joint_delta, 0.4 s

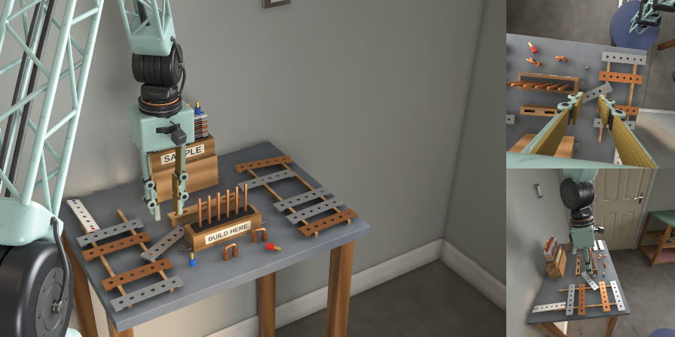R joints 38 47 113 2 23 -37, 578 -416 917, -4 5 -100, 4 100 5, 40. Torso joints 245. Base. Camera -597 18 1795, 74 -41 -53, -49 -87 -1

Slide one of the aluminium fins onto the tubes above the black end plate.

R500521503534480769500 B500500500
